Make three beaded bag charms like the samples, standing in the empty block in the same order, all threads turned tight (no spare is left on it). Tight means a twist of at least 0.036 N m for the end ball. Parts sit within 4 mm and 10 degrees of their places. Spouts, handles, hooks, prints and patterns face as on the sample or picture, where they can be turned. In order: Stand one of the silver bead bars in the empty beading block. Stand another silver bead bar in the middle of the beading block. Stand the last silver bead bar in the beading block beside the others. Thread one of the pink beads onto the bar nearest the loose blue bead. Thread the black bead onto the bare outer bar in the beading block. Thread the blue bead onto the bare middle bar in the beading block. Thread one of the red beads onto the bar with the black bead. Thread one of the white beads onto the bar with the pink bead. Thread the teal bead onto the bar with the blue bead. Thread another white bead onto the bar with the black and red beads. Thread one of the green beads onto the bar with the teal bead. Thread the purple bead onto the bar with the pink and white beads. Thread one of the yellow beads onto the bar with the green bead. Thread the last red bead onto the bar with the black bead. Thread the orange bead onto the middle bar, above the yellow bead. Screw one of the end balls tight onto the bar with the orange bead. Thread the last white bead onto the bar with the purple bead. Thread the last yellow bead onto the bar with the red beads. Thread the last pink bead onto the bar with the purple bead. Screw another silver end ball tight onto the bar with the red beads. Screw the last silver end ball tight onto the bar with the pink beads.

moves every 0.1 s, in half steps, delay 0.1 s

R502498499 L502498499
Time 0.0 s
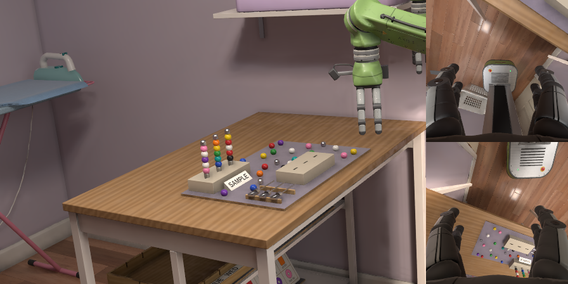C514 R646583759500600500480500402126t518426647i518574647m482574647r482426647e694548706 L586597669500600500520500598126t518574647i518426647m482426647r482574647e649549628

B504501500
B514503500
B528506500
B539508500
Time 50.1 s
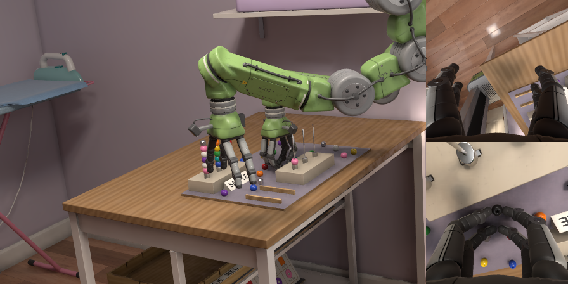C514 R536647757500600500416500445015t518485646i518516647m482509643r482491644e612591744 L498613647501600500458500591126t518574647i518426647m482426647r482574647e572573652

R517434500500502500500t500505499i500492497m500501501r500499501
R526418501500504500500i500493498m500502501
R533420501500506500500t500506498i500492497m500501500
R536430502t500507498i500491497m500499500r500501500
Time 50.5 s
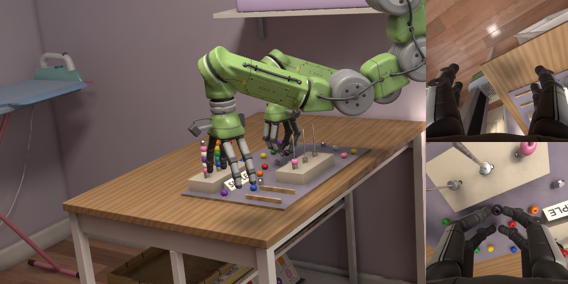C514 R540633758500600501415500447015t518485647i518516647m482510644r482490644e613591744 L498613647501600500458500591126t518574647i518426647m482426647r482574647e572573652

R537438500499504498500
R536444502499506498500
R536448502
R538450502500504500500
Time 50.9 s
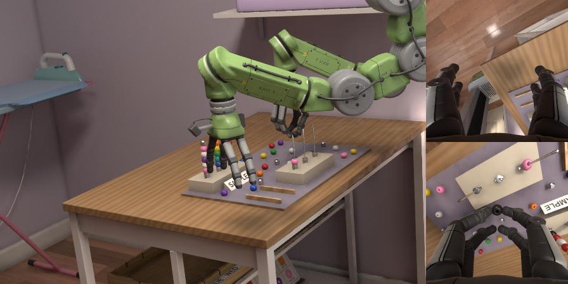C514 R547621758500600500413500450015t518485647i518516647m482509644r482491644e617587744 L498613647501600500458500591126t518574647i518426647m482426647r482574647e571573652

R547446501500504500500
R557446501500504500500
R550466501
R534494503
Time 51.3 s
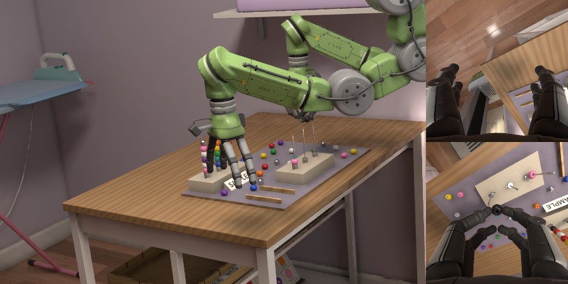C514 R557610758499600500412500452015t518485647i518516647m482508644r482491644e626577742 L498613647501600500458500591126t518574647i518426647m482426647r482574647e571573652

R517506503t500506498i500492497m500501500r500499500e512498499
Rt500504498i500494498m500503501r500497501e503496500
hold
hold
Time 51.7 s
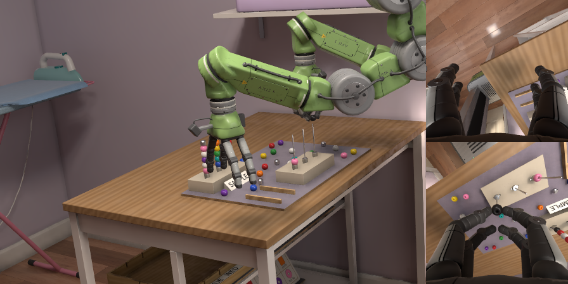C514 R560611758500600500412500452015t518485647i518516647m482510644r482490645e631576742 L498613647501600500458500591126t518574647i518426647m482426647r482574647e571573652

R501510502500500500500
R502524503e500512503
R502538503e504516499
R501552502e510518497
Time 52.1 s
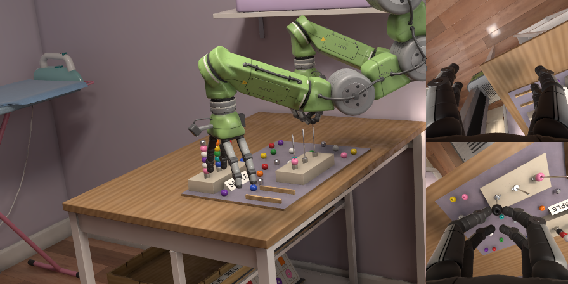C514 R560614758500600500412500452015t518485647i518516647m482511645r482489645e631577742 L498613647501600500458500591126t518574647i518426647m482426647r482574647e571573652

R503568500
R503576500
R503570500
R503556500t500503499i500495498
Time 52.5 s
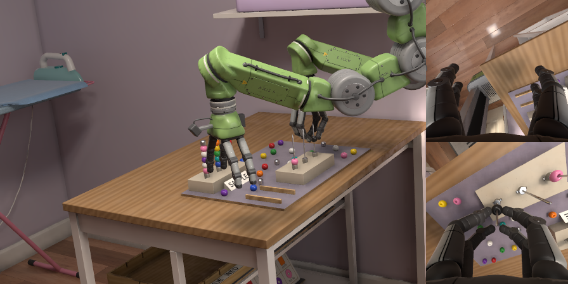C514 R560629759500600500412501452015t518485647i518516647m482511645r482489645e633583741 L498613647501600500458500591126t518574647i518426647m482426647r482574647e571573652

R502532499t500501500i500498500
Rt500499500i500501500
R503500500t500499500i500501500m500502500r500498500
Rt500498500i500502500m500503500r500497500
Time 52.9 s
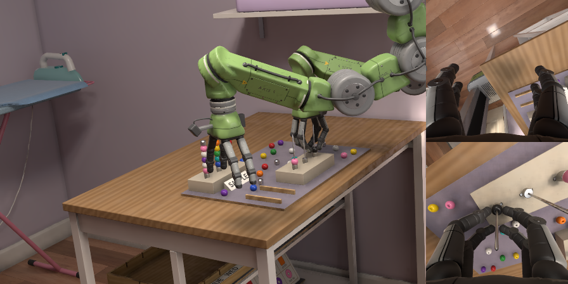C514 R560635758500600500412500452018t518483647i518517647m482511645r482489645e634587741 L498613647501600500458500591126t518574647i518426647m482426647r482574647e571573652

Rt500498500i500503500m500504500r500496500
Rt500497500i500503500m500504500r500496500
Rm500505501r500495501
Rm500504501r500495501
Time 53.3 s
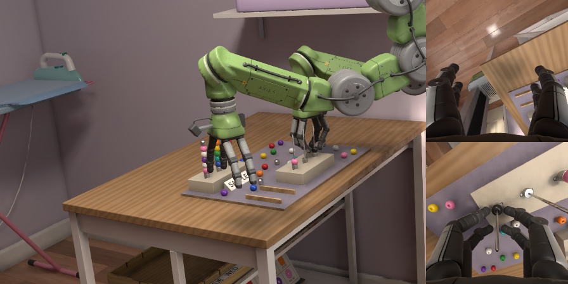C514 R560635759500600500412500452023t518481647i518520647m482515645r482485645e634587741 L498613647501600500458500591126t518574647i518426647m482426647r482574647e571573652

Rm500504501
hold
Rm500502501
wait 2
R503478500
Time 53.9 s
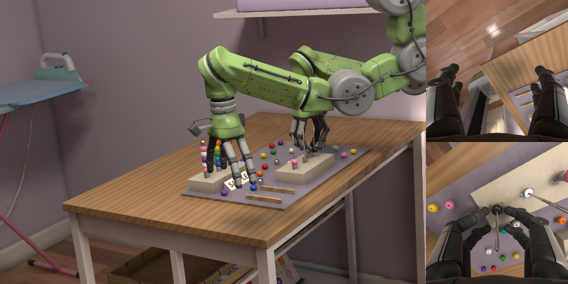C514 R560635759500600500412500452025t518480647i518521647m482520647r482481646e634587741 L498613647501600500458500591126t518574647i518426647m482426647r482574647e571573652

R502452499r500499501
R502420499
R498402497
R478406484499500498500
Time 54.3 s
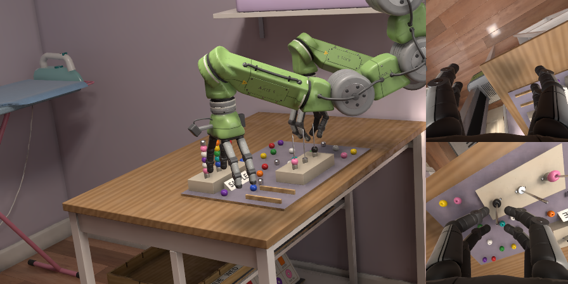C514 R560623758499600500412500452025t518480647i518521647m482520647r482479647e633583741 L498613647501600500458500591126t518574647i518426647m482426647r482574647e571573652

R456428465499498498500
R433464445499486498500
R417496432500472500500
R412520428500460500500
